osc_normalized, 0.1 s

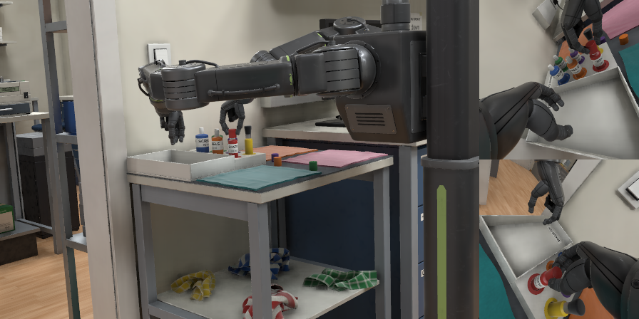R 545 38 907, 2 1 -100, 94 35 2, 14, tips 13 26 105, 21 54 105, 5 51 105, -9 36 47, -18 36 43. L 618 187 898, 0 0 -100, -53 85 0, 35, tips 13 -15 104, 20 -63 105, 5 -63 105, -8 -34 55, -18 -33 50. Base. Camera -671 1260 1095, 69 -71 -15, -72 -69 -5

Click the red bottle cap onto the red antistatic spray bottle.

[0.004, 0.003, -0.005, 0.000, 0.000, 0.000, 1.00, 0.000, 0.000, 0.000, 0.000, 0.000, 0.000, 0.000, 0.000, 0.000, 0.000, 0.000, 0.000, 0.000, 0.000, 0.000, 0.000, 0.000, 0.000, 0.000, 0.000, 0.000, 0.12, 0.000, 0.000, 0.000, 0.000, 0.000, 0.000, 0.000, 0.000, 0.000, 0.000, 0.000, 0.000, 0.000, 0.000, 0.000, 0.000, 0.000, 0.000]
